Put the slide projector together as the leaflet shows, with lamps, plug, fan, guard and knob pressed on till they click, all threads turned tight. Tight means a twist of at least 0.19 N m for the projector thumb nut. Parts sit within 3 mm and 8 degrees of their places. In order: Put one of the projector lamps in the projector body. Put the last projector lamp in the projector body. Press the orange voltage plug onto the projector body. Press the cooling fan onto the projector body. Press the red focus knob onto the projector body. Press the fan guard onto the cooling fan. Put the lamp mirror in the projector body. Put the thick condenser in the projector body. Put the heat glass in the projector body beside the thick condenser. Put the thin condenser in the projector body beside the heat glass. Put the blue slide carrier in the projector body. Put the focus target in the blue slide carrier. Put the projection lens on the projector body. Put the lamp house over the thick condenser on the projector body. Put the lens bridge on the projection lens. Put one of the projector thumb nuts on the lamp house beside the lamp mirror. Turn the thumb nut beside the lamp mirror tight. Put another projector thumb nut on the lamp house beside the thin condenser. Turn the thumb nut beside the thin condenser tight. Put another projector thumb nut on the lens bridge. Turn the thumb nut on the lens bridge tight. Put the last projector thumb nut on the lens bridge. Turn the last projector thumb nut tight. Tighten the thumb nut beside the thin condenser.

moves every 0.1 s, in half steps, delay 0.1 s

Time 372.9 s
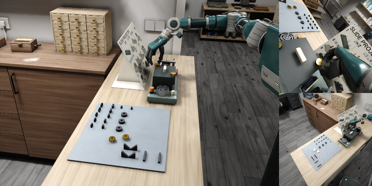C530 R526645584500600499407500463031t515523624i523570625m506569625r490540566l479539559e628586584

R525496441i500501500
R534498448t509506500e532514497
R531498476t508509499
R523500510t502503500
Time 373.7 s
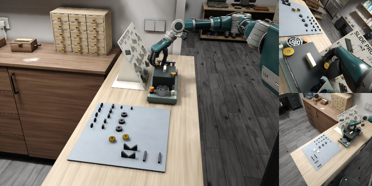C530 R532645581500600500407500463032t515524624i524570625m506570625r490540566l479539559e634588584

hold
hold
hold
hold
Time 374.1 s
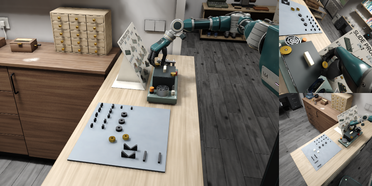C530 R531645581500600500407500463032t515523624i524570625m506570625r490540566l479539559e634588584

hold
Rt500503500i500497500m500497500
Rt500505500i500496500m500496500
Rm500496500
Rt500504500i500496500m500501500
Rt500504500i500496500m500501500
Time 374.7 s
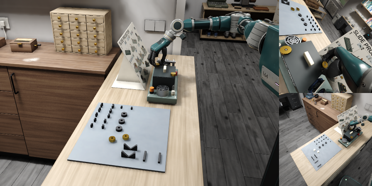C530 R531645581500600500407500463023t515529624i524566625m506569625r490540566l479539559e634588584

Rt500504500i500496500
Rt500504500i500496500
Rt500501500i500499500m500499500
Rt501509498i499496499m500495499r500500499l500500499
Rt501515495i499493498m500493498r500500497l501500497
Rt501517494i499492497m500492497
